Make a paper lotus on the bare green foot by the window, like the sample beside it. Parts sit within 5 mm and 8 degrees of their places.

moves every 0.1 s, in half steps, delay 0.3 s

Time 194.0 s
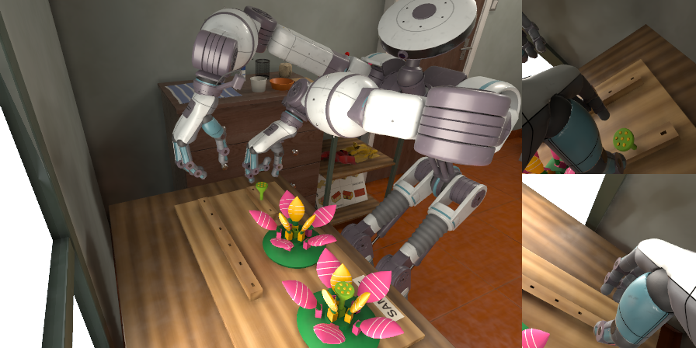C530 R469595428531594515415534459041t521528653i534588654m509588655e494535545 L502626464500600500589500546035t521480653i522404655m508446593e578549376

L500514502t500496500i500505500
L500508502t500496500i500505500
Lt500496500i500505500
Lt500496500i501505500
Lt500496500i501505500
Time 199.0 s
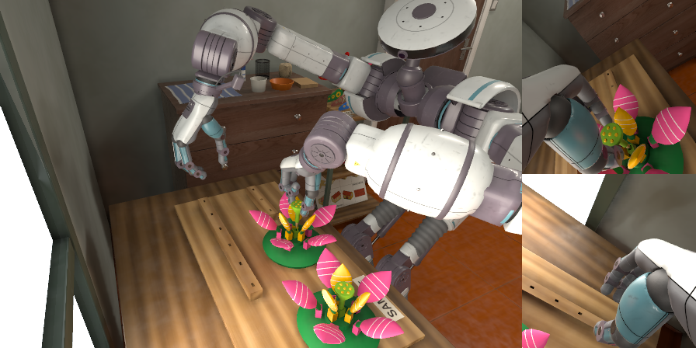C530 R469596428531594515415534459041t521528653i534588654m509588655e494535545 L523619420501600499548499412020t522471653i523416655m508446590e631576346

L498510500
L498508498
L498504500
L498506500
L498508500
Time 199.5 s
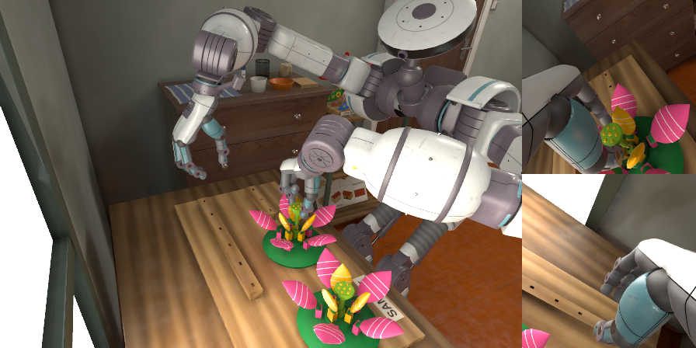C530 R469596428531594515415534459041t521528653i534588654m509588655e494535545 L523621420501600500546500411020t522471653i523416655m508446590e631577346

L500512500
L500514500
L500516500
L500514500
L502512500
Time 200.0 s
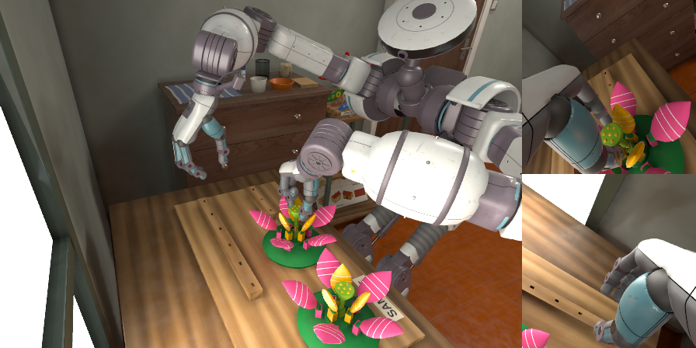C530 R469596428531594515415534459041t521528653i534588654m509588655e494535545 L523623420501600500546500411020t522471653i523416655m508446590e631578346

L502508500
hold
hold
hold
hold
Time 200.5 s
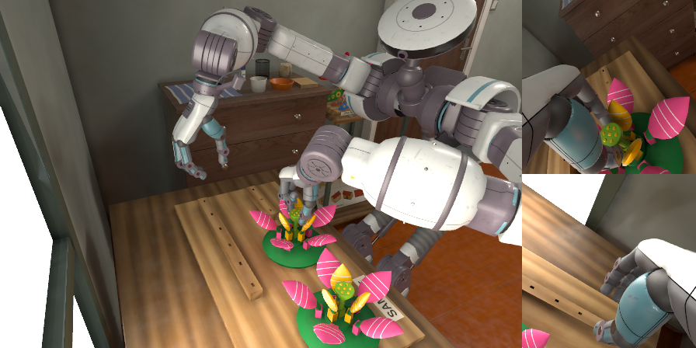C530 R469596428531594515415534459041t521528653i534588654m509588655e494535545 L523626420501600500546500411020t521471653i523416655m508446590e631579346

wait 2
L500498500t500499500i500501500
L500496500t500499500i500501500
L500494500t500501500i500499500
L500492500e500492500
L500490500t500502500i500499500e502486500
L500486500i500498500e496490502
L500476500t500502500e496490502
